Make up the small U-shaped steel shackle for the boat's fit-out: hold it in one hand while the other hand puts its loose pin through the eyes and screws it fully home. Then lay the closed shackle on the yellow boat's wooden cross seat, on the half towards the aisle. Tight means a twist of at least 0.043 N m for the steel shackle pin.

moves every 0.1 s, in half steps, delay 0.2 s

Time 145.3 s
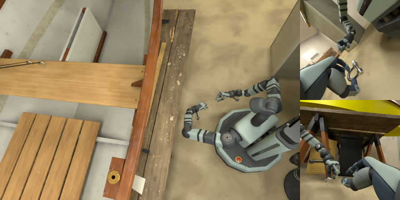C565 R589939426425544450434443548006t512526604i513552605m505537562r492534555e693891437 L557954414535591524426542448014t514479591i515444592m506463553r491464546e513880335

R565482525e549476481
R539490514
hold
R502498499
hold
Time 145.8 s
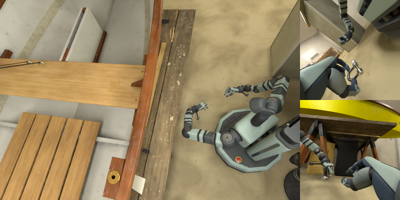C565 R607934433425544450434442548006t512526604i513552605m505537562r492534555e707882434 L557954414535591524426542448014t514479591i515444592m506463553r491464546e513880334

L500498500500498500500
L501492497498490501500
L502486495494480501500
L501480493492474502500
L500480491492468502500
L502478490491466500500
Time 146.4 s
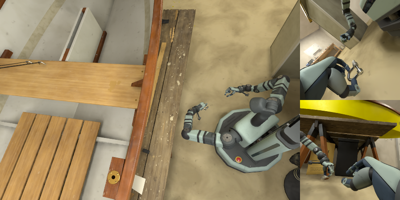C565 R607934433425544450434442548006t512526604i513552605m505537562r492534555e707882433 L557952414532592525432540439014t514479591i515444592m506463553r491464546e512879332

L503478492491466500500
L501478493492466502500
L501478493492466502500
L503478492491466500500
L503478492491466500500
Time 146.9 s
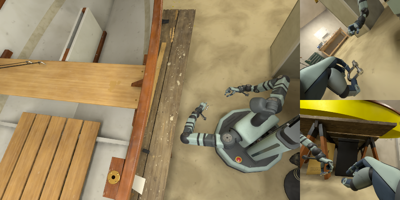C565 R607934433425544450434442548006t512526604i513552605m505537562r492534555e707882434 L557947411523594525454533417014t514479591i515444592m506463553r491464546e509877323

L503478492492466502500
L503478492490466503500e498494496
L501478493489466501500e500494504
L501480493491466500500e502492512
L501478493492466502500e500488518
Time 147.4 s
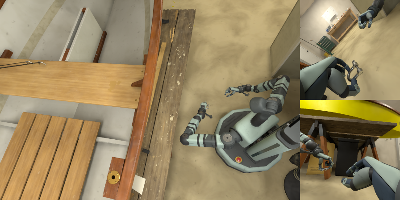C565 R607934433425544450434442548006t512526604i513552605m505537562r492534555e707882434 L558941409514596522484524404014t514479591i515444592m506463553r491464546e508874320

L503478492489468501500e501484529
L503478494489468501500
L501478493492466502500t500490496i502512495
L501478493492466502500
L502478495489466501500
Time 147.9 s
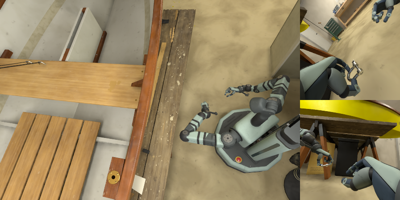C565 R607934433425544450434443548006t512526604i513552605m505537562r492534555e707882434 L558936407507598516514515402014t514479591i515444592m506463553r491464546e509870326

L502478495489466501500
L500478496491464500500
L499478494489464501500e555438591
L499478494489466501500e561430581
L499480494490466503500e566426569
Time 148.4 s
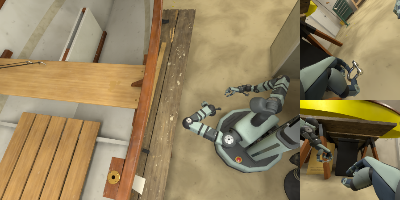C565 R607934433425544450434443548006t512526604i513552605m505537562r492534555e707882434 L558930406503599510545507411014t514479591i515444592m506463553r491464546e515860347

L499482494489466501500e567426555
L499484494492472502500e555436537
L500486496494478501500e541452522
L501492497e524476512
hold
